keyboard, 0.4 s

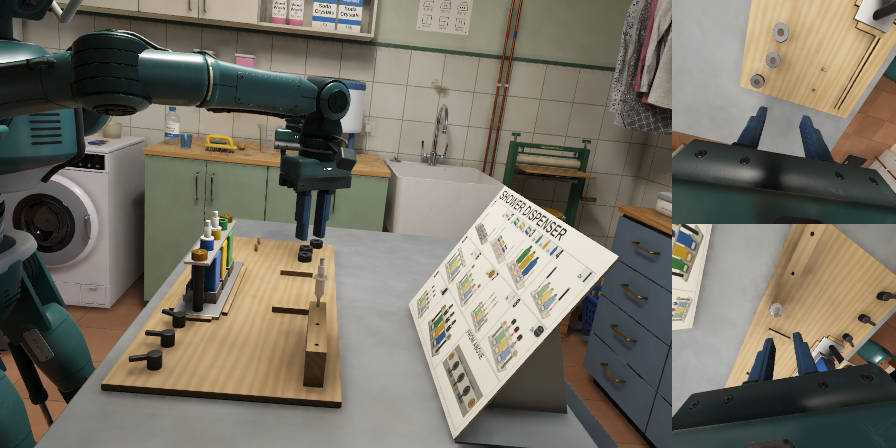R -17 237 824, -2 100 0, -74 -1 -67, 26. L -78 244 1293, 0 100 -1, -99 0 -10, 47. Base. Camera 426, 3 26 97, 99 -10 0

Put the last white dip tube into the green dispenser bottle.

R> d18 f11 s15
